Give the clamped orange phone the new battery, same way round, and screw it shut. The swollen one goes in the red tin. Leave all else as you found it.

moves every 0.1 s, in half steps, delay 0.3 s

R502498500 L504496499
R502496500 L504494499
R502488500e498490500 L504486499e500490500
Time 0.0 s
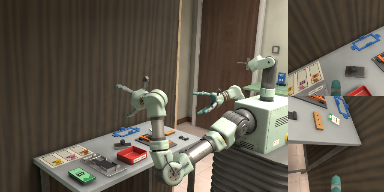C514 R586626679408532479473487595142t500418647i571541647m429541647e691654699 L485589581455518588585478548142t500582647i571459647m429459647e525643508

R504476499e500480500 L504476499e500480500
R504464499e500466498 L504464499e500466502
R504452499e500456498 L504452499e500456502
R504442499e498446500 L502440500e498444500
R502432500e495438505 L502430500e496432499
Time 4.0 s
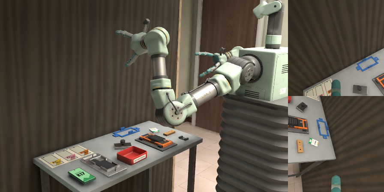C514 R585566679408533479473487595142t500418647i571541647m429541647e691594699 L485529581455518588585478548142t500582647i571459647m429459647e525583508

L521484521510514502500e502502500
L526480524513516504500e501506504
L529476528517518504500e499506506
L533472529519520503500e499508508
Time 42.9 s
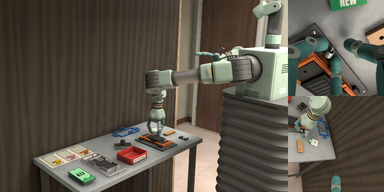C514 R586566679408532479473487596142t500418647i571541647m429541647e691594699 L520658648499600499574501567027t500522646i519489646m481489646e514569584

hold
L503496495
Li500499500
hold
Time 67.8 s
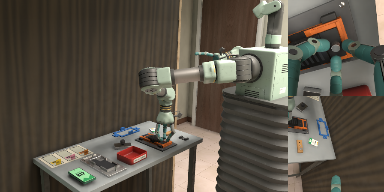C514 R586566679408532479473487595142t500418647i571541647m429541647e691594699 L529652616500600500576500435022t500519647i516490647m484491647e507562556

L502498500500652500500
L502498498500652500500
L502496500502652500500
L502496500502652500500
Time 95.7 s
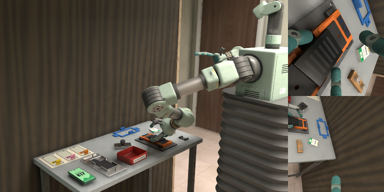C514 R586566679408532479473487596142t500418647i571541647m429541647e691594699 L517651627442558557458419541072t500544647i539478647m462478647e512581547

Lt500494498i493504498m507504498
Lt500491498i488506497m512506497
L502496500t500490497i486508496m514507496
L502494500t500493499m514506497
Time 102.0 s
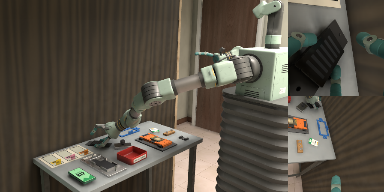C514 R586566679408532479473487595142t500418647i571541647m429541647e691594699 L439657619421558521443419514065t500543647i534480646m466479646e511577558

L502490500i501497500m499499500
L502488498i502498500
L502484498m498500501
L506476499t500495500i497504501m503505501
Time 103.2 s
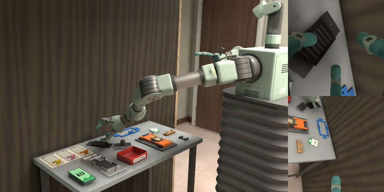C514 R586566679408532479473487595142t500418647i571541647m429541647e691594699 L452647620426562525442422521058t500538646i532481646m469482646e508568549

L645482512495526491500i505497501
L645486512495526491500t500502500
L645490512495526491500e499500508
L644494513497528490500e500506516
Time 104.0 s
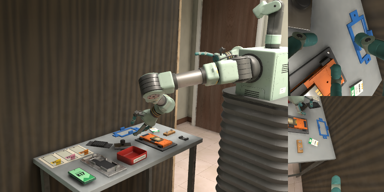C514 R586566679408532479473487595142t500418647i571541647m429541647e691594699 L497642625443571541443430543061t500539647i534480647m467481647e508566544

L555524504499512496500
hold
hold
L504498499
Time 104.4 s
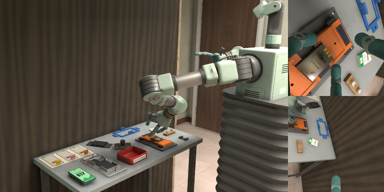C514 R586566679408532479473487596142t500418647i571541647m429541647e691594699 L515646627451574546447432551061t500539647i534480647m467481647e509570549

hold
hold
L502504500
L502514498
L504524497498500500500
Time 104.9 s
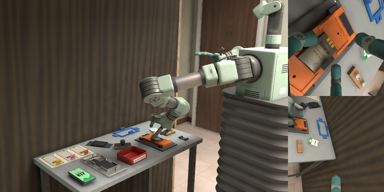C514 R586566679408532479473487595142t500418647i571541647m429541647e691594699 L517647627452574547447433552061t500539647i534480647m467481647e509571549

L504526497
L502522498
L500516498500500500500t500499500i499501500m501501500
L502510498t500490500i492505500m508505500
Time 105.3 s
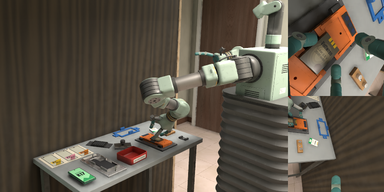C514 R586566679408532479473487595142t500418647i571541647m429541647e691594699 L517650627452574547447433552061t500539647i534480647m467481647e509573549

L504506497t500488500i489506500m511506500
L504504497t500487500i489506500m511506500
L504504497t500493499i497501499m502500499
L504504497t500498498i493502497m507502497
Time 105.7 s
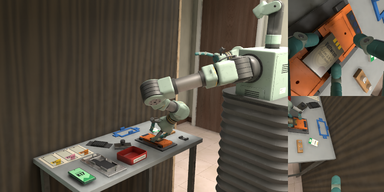C514 R586566679408532479473487596142t500418647i571541647m429541647e691594699 L517652627452574547447433552053t500534647i530483647m470483647e510574550

L504504497t500495496i486506494m515506494
L503504495t500489495i479510491m522510491
Lt500490496i479509491m522509491
L502498498
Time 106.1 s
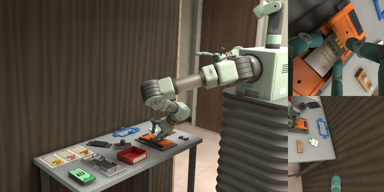C514 R586566679408532479473487596142t500418647i571541647m429541647e691594699 L518653627452574547447433552041t500524645i528488646m472488646e510575550

L502494500
L500490500
L500488500
L500484500
L502486498t500497499i478505492m522506491
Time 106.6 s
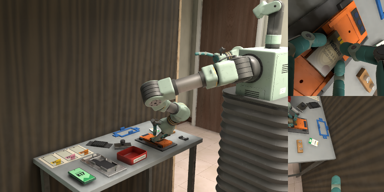C514 R586566679408532479473487596142t500418647i571541647m429541647e691594699 L518654626453575547447433553031t500515641i527492645m473492646e510575550

L502480498
L502474498t500497500
L504468497
L504468497
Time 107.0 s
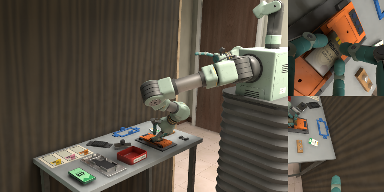C514 R586566679408532479473487596142t500418647i571541647m429541647e691594699 L518653626453575547447433553028t500513641i525492645m474492645e510574549

L504472499
L502480500
hold
hold
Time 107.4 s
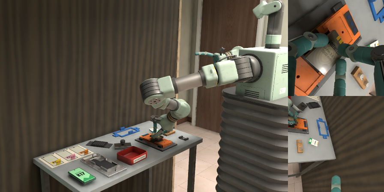C514 R586566679408532479473487595142t500418647i571541647m429541647e691594699 L518648626452574547447433552026t500511641i525493645m475495645e509572548

hold
hold
hold
hold
hold
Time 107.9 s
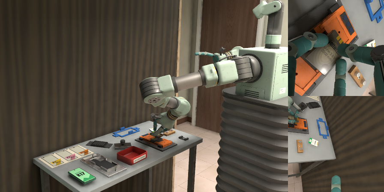C514 R586566679408532479473487595142t500418647i571541647m429541647e691594699 L518647626452574547447433552026t500511641i525493645m475495645e509571548

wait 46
L494482485500498498500
L483466470498494498500
L465458445497488494500
L450462425497486492500
L439472406495482493500
L432480397495482493500e515454397
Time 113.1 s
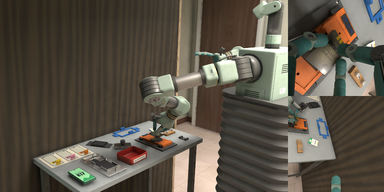C514 R586566679408532479473487596142t500418647i571541647m429541647e691594699 L516644624452575546446434552026t500511641i525493645m475495645e509568544

L429488391495480493500
L427494392495480493500
L429498391495480493500
L429504391495482493500
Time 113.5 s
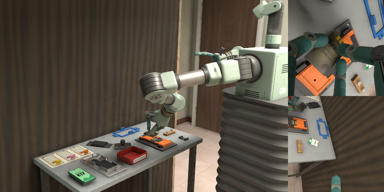C514 R586566679408532479473487595142t500418647i571541647m429541647e691594699 L508640612452578540439437549026t500511641i525493645m475496645e510563531

L432508395495480493500
L434514401495482493500
L447522417495484495500
L458528434495486497500
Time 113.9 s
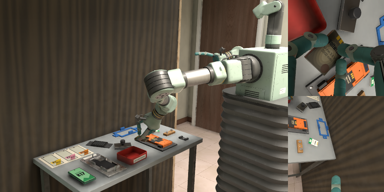C514 R586566679408533479473487595142t500418647i571541647m429541647e691594699 L496640594451581533432441544026t500511641i525493645m475496645e515558515

L476524459
hold
hold
hold
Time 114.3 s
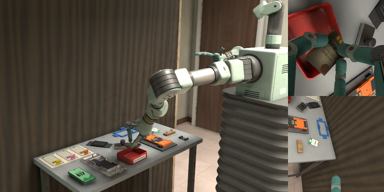C514 R586566679408533479473487595142t500418647i571541647m429541647e691594699 L486644580451583526426445539026t500511641i525493645m475496645e519556506

hold
L504508497
L504522497
L506532499500502500500
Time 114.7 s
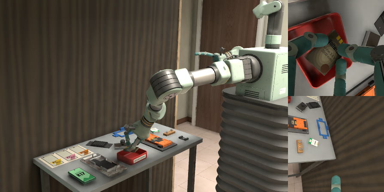C514 R585566679408533479473487595142t500418647i571541647m429541647e691594699 L485646577451584524425445537026t500511641i525493645m475496645e520556505

L506532499
L504528499
L506524499500502500500
L504520497
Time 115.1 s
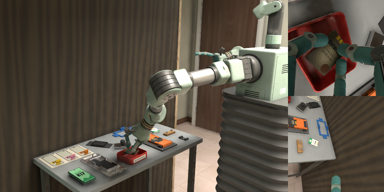C514 R585566679408533479473487595142t500418647i571541647m429541647e691594699 L485650577451584524425445538026t500511641i525493645m475496645e519557507

L504516499
L504512499
Li479505491m521505492
L500500500t500504501i483503494m516502494
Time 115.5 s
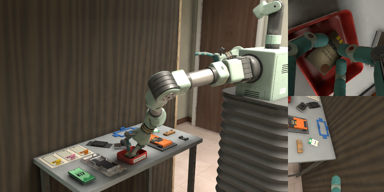C514 R585566679408533479473487595142t500418647i571541647m429541647e691594699 L485654576452584525425446538026t500511641i525493645m475496645e518558509

L498496502t500512504i492498499m507497499
L496492503t500521506i503492501m496489502
L496490503t500514505i500493501m498490502
L494488503t500515502i508490500m491487501
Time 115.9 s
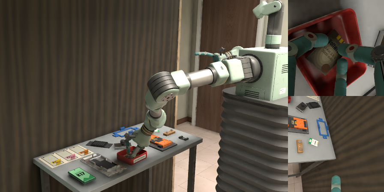C514 R585566679408533479473487595142t500418647i571541647m429541647e691594699 L485656577452584525425446538028t500515642i525493646m475497645e517559510

L494486503t500504500i503496500m497494500
L494484503t500510500i508494500m492493500
L496484503
Lm496497500
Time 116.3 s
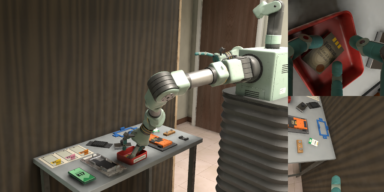C514 R585566679408533479473487595142t500418647i571541647m429541647e691594699 L484655577452584525425446538050t500533647i528484647m471485647e517559510

hold
hold
Li501500500
hold
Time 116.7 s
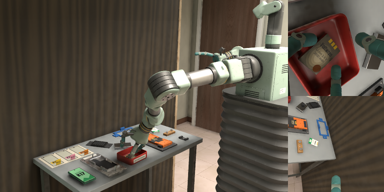C514 R585566679408533479473487595142t500418647i571541647m429541647e691594699 L483653578452584525425446538064t500540647i534480647m465480647e518558509

hold
L502492500
L502484500
L502476500i501500500
L504470499
L504464499
L505458503t500499500i499501500m501501500
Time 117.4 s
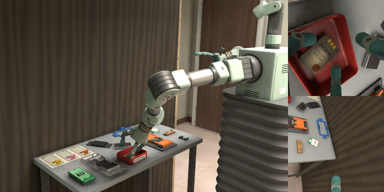C514 R585566679408533479473487595142t500418647i571541647m429541647e691594699 L483652578452584525425446538064t500540647i535480647m465480647e518558509

L509454519502504502500t500495499i495503499m505503499
L516452542502510502500t500499500i500501500m500501500
L529458572505518503500i500500501m499500500
L539466597507524503500i501499500m498499500e472500553
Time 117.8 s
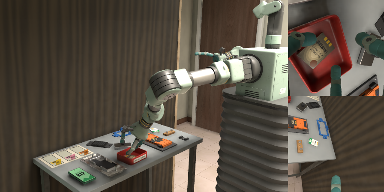C514 R585566679408533479473487595142t500418647i571541647m429541647e691594699 L483646578452584525426445538062t500539647i534480646m466480646e519556506

L546474618507526505500
L550480628509528505500
L552484632509528505500
L552490632509528505500
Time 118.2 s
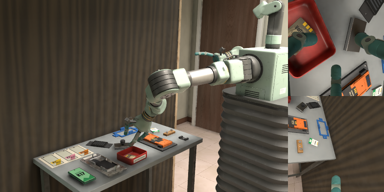C514 R586566679408533479473487595142t500418647i571541647m429541647e691594699 L487641589453582532430443544062t500539647i534481647m466481646e518556509

L552492632509528507500
L553496634509528507500
L553498634509528509500
L553502634509528509500
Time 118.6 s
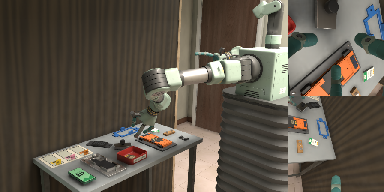C514 R585566679408533479473487596142t500418647i571541647m429541647e691594699 L495639611457580542439440551062t500539647i533480646m466480646e512558523

L551506634509526509500
L551508634512526510500e497528616
L550514632512526510500
L552518630512526510500
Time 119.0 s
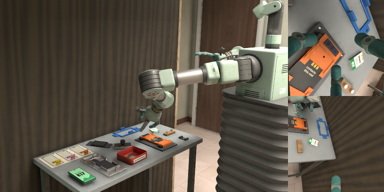C514 R586566679408533479473487596142t500418647i571541647m429541647e691594699 L504639635461575553451434557062t500539647i533480646m466480646e508563544

L549526626512526510500
L546532618512526510500
L539542597510522511500
L529548572507518509500
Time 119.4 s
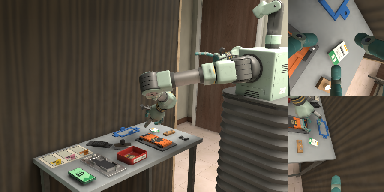C514 R586566679408533479473487596142t500418647i571541647m429541647e691594699 L510642654465570562462429559062t500539647i533480646m466480646e508566558

L518538542
hold
L505504503502502502500
hold
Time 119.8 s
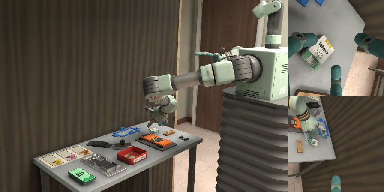C514 R586566679408532479473487596142t500418647i571541647m429541647e691594699 L517649671469565569474424560062t500539647i533480646m466480646e513575573

L502498498
hold
L500504498
L502514498
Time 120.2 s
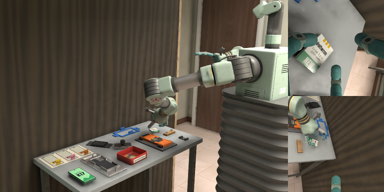C514 R586566679408532479473487595142t500418647i571541647m429541647e691594699 L517650672469564570475423559062t500539647i533480646m466480646e513577574

L502522498
L502524498
L502522498
L502518498
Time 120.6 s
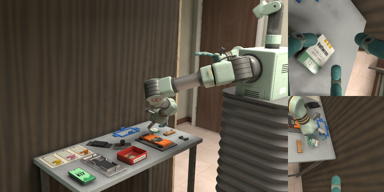C514 R586566679408532479473487596142t500418647i571541647m429541647e691594699 L517652672469564570475423559062t500539647i533480646m466480646e513577574

L502516498
L500510498
L500508498t500491500i494504501m507504501
Lt500498500i499501500m501501500
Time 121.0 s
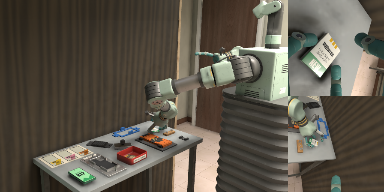C514 R586566679408532479473487596142t500418647i571541647m429541647e691594699 L517656672469564570475423559062t500539647i533480646m466480646e515581574

L502504498t500495499i494504499m506503499
Lt500491498i489506497m511506497
L502502498t500489497i488507496m513506496
L502500498m511505497
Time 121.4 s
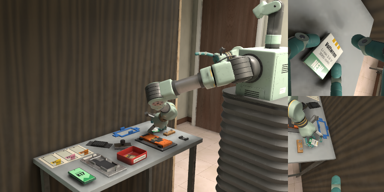C514 R586566679408532479473487595142t500418647i571541647m429541647e691594699 L517657672469564570475423559054t500535647i530483646m469483646e515581574

Li490504497m510504497
L502494500t500499500
L502492500
L502488500
